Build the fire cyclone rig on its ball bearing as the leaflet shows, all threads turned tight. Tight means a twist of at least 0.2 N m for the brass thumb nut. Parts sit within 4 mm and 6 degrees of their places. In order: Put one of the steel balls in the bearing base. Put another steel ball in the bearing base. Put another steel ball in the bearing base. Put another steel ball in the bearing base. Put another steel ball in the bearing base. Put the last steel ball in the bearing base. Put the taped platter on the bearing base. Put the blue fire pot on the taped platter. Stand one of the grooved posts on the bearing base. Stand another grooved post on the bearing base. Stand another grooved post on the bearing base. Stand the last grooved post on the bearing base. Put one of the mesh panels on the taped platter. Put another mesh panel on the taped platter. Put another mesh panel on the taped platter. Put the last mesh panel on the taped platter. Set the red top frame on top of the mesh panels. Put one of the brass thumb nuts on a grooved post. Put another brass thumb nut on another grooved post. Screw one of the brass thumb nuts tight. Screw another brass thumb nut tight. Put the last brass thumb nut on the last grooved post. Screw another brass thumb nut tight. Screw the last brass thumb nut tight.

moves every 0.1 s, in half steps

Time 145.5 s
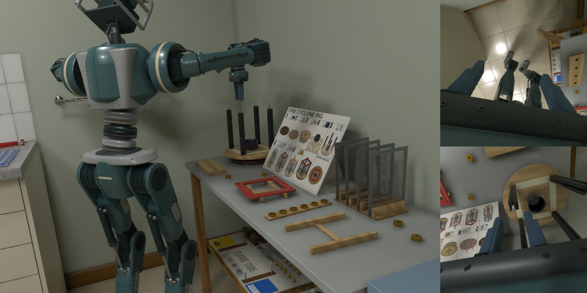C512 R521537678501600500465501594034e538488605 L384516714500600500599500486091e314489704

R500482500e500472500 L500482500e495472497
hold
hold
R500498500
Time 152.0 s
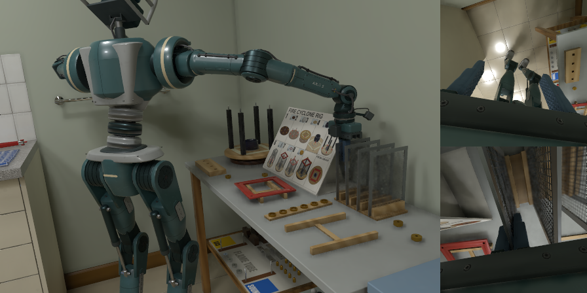C512 R599581548501600498536498407003e529498539 L390515708500600500599500486091e319486698

hold
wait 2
R500474500
R500446500
R498418499
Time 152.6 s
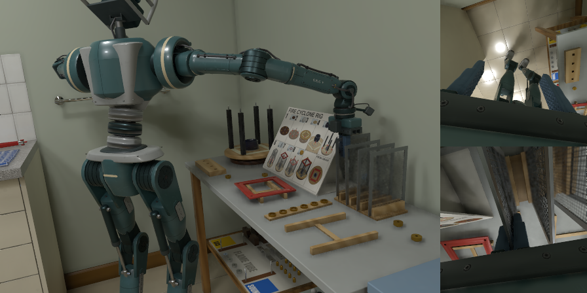C512 R599575549500600498536498407003e528497537 L390515708500600500599500486091e320486698

R489404497
R463408494e458498454
R437422489e438502441
R417438486e427498437
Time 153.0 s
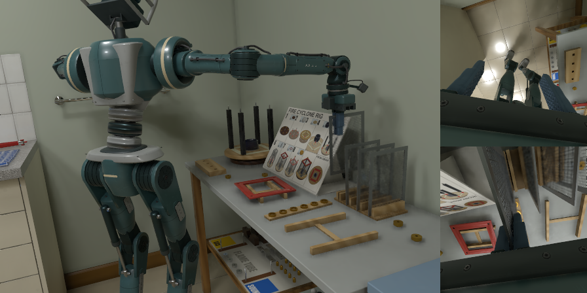C512 R591556547501600498536498407003e518496527 L390515708500600500599500486091e320486698

R406448491e424492442
R405458516501496502500
R410468542501490502500
R428480570501486502500
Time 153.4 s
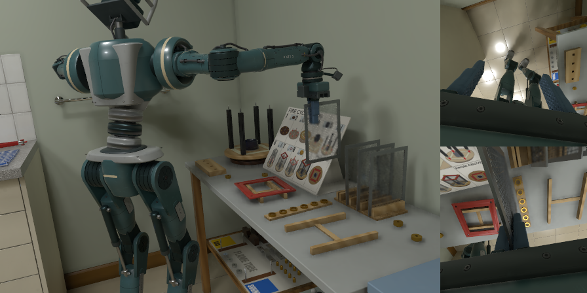C512 R572546550501600498539497408003e504494517 L390515708500600500599500486091e320487698

R444492588501482502500e498502499
R455500600502482501500e520506511
R460500602502482501500e530504517
R461500604501482502500e539500522
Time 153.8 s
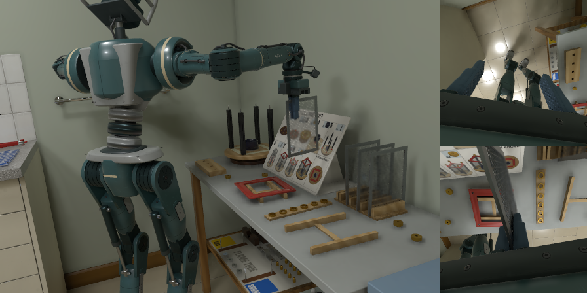C512 R561545570501600498550498414003e507494519 L390515708500600500599500486091e320486698

R460500602501482502500e548500532
R460500602501482502500
R462498602502482501500
R464500601502482499500
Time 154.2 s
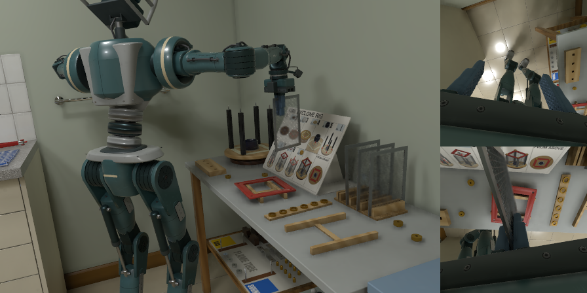C512 R553545593500600499562499421003e518493526 L390515708500600500599500486091e320486698

R464498601500482500500
R468488600500482500500
R474478599500480500500
R479464597502472501500
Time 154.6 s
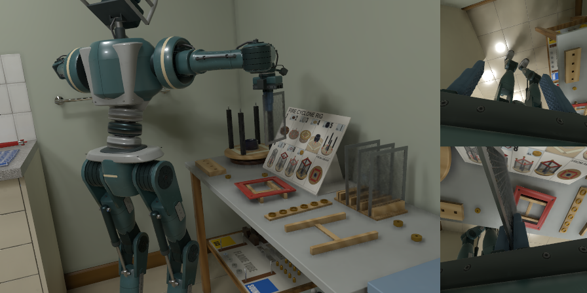C512 R546543615501600498572498431003e531491542 L390515708500600500599500486091e320486698

R486452593502466501500
R496440588500464500500
R504432582500462500500
R507426577502462499500
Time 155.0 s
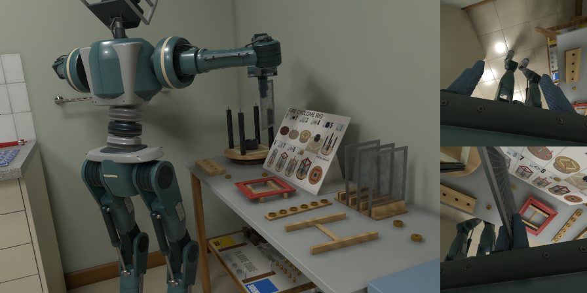C512 R544531634500600499588499453003e541489561 L390515708500600500599500486091e320486698

R508422575502462499500
R510422574500462500500e515472583
R510424574500462500500e509466583
R510430580501462498500e502464589
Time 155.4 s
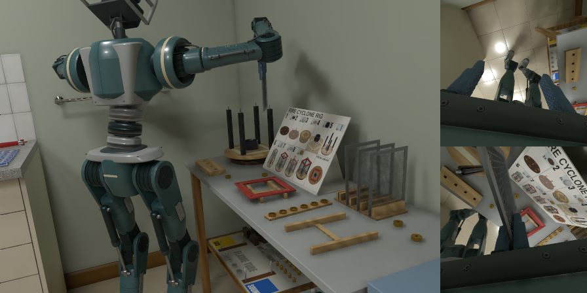C512 R546514651500600499598500480003e545483580 L390515708500600500599500486091e320486698

R510442587501460498500e495464595
R510460595500464500500e486458593
R512478603502468499500e480462599
R515492606502472499500e472474599
